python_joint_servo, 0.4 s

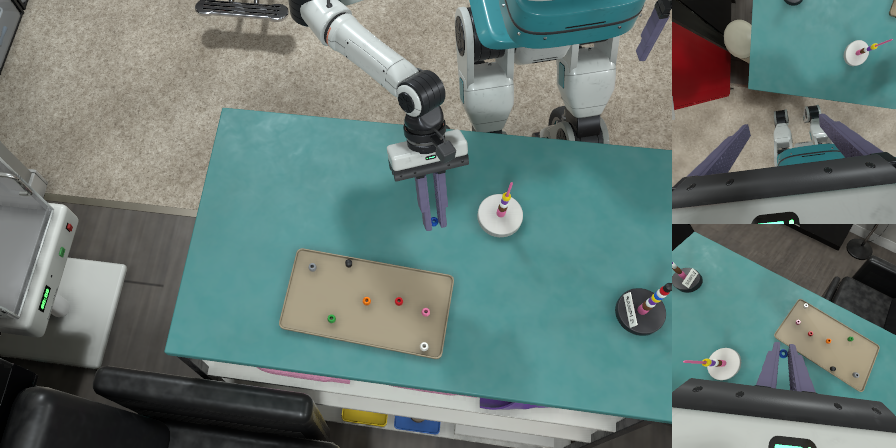R joints 107 78 -98 112 -98 71 30, 517 -382 961, 50 4 -87, 9 -100 0, 16. L joints 132 27 -91 105 -48 98 -100, 325 77 1109, 0 0 -100, 0 -100 0, 128. Torso joints 299. Base. Camera 1017 -551 2194, -39 -1 -92, 14 99 -6
right.servo_j([1.874, 1.365, -1.707, 1.947, -1.711, 1.238, 0.521])
right.gripper.move(0.016)
left.servo_j([2.312, 0.479, -1.587, 1.832, -0.846, 1.705, -1.742])
left.gripper.move(0.128)
torso.move(0.299)
base.move(0.000, 0.000, 0.000)

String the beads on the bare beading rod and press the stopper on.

right.servo_j([1.919, 1.294, -1.664, 2.155, -1.687, 1.313, 0.698])
right.gripper.move(0.000)
left.servo_j([2.313, 0.479, -1.586, 1.832, -0.846, 1.706, -1.743])
